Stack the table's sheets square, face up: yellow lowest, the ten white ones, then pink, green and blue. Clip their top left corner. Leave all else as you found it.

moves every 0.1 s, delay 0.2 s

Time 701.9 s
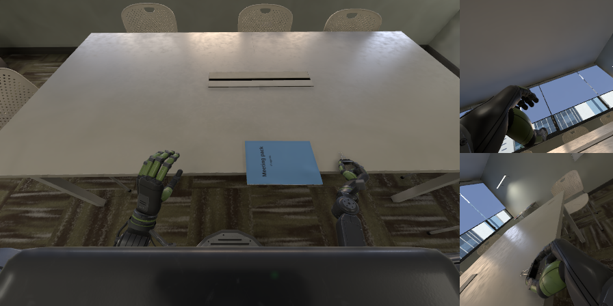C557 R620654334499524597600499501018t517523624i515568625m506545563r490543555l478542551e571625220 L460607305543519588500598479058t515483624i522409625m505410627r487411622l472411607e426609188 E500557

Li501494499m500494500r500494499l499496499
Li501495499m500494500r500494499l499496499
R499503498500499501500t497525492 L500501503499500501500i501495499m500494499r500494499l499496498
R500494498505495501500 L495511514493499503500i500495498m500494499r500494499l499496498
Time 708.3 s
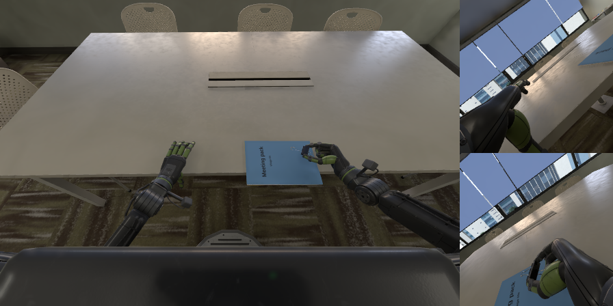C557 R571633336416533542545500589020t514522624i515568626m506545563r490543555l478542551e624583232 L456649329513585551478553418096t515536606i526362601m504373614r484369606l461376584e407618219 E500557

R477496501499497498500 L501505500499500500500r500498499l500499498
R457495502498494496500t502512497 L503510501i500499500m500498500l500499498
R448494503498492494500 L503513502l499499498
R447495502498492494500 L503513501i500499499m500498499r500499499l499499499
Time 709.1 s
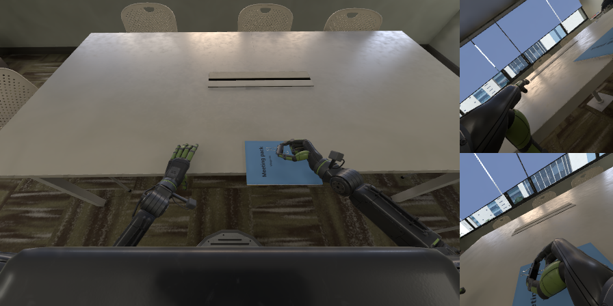C557 R541631336415544528531499595020t515522624i515568626m506545563r490543555l478542551e609604234 L458656330513586550478551417096t515536606i527357597m504368613r484365605l461376585e412620219 E500557

R447501495498495493500e460531509 L504512501
R448502492499496493500e458527508 L503511501499500500500m500499500l500499498
R448503490499497492500 L502507501m500499500l499499499
R449505490498497492500 Lm500499500
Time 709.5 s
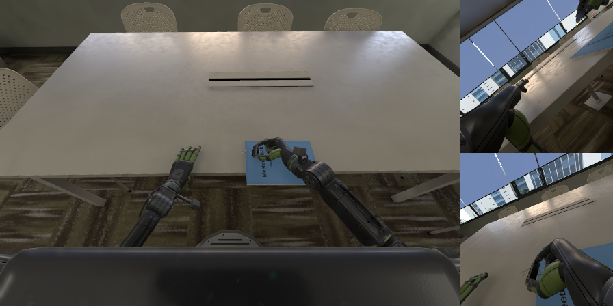C557 R518631334418553520523500597020t515522624i515568626m506545563r490543555l478542551e592618238 L460662330513586549478550416096t515536606i527356597m504367613r484365604l462378587e415622220 E500557

R449506491498496493500 Lm500498500
R450507492499497493500 Ll500499498
R456508495500498497500 Lm500498499
R463509499500498502500e478504508 Lm500498499
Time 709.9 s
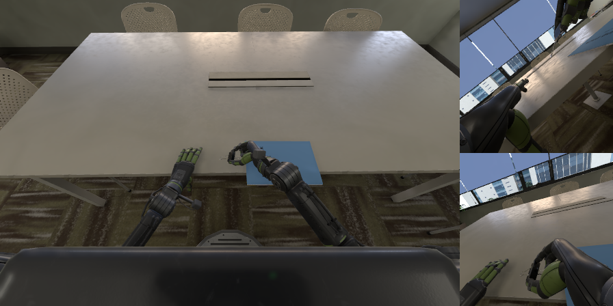C557 R496634330424563515519500598020t515522624i515568626m506545563r490543555l478542551e572626242 L461664331513587548479550416096t515536606i527356597m504365613r484365604l461377586e416622220 E500557

R471511502501499507500e492501510 Lm500498499l500499498
R478512503501500509500 Lm500498499l500499499
R489508502501500506500t501515497i502487496 Lm500498499
Rt501512497i502489497
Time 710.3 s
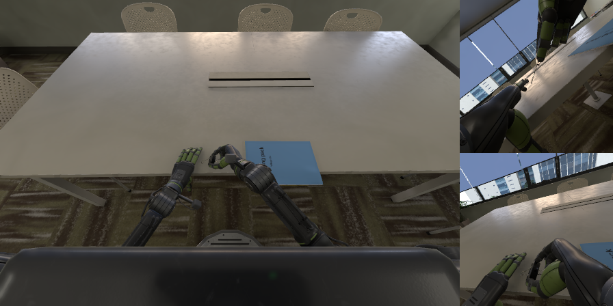C557 R480639330421559514517499599020t515522624i515568626m506545563r490543555l478542551e564627244 L461663331513587548479550416096t515536606i527356597m504362612r484365604l463378588e416622220 E500557

R501499500500500501500 Ll499499499
Ri501490498 Lm500499499l499499499
R501499500t501512498
Lm500499500l500499498
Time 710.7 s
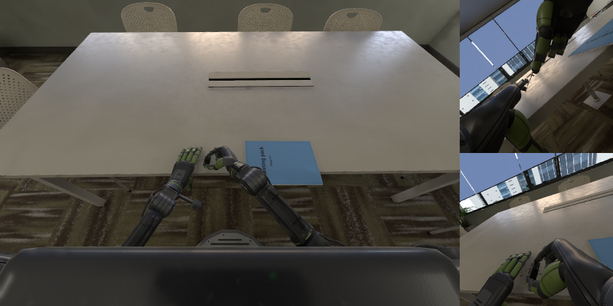C557 R478640331418556514517500599020t515522624i515568625m506545563r490543555l478542551e564627244 L461663331513587548479550416096t515536606i527356597m504361611r484365604l462377586e416622220 E500557

hold
R500499499 Lm500499500
L501499500m500498499l500499498
R500500499 Ll499499499
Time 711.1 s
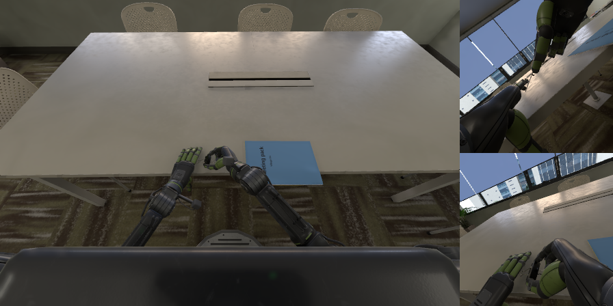C557 R478640331418556514517500599020t515522624i515568625m506545563r490543555l478542551e564627244 L461663331513587548479550416096t515536606i527356597m504359611r484365604l462378587e416622220 E500557

R501500499 Lm500498499
hold
Lm500498499l500499498
hold
